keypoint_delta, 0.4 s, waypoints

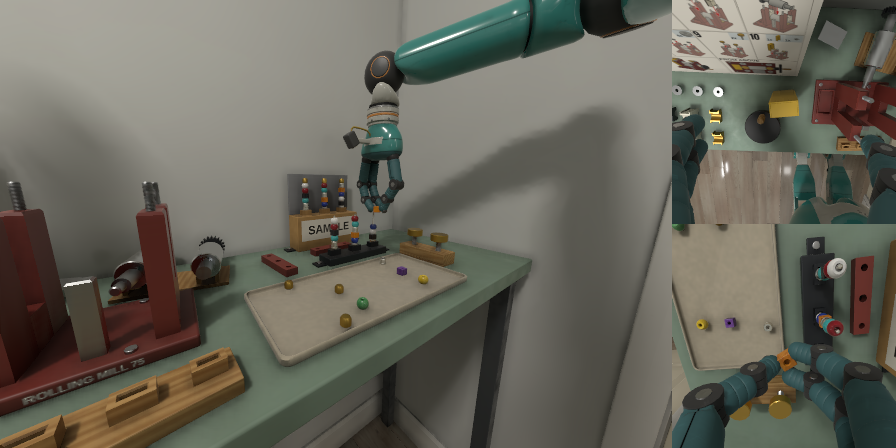R 87 42 451, 0 100 0, -55 0 84, 3, tips 0 -11 146, 12 12 147, -12 5 146. L -421 -135 124, 0 100 0, 83 0 56, 126, tips 0 75 145, 12 -74 147, -12 -74 147. Base. Head -34 10. Camera 944, 0 18 98, 100 0 0

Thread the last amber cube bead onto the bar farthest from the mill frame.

R504497547492499502507499498t500506498i500491497m500499500 L500500500
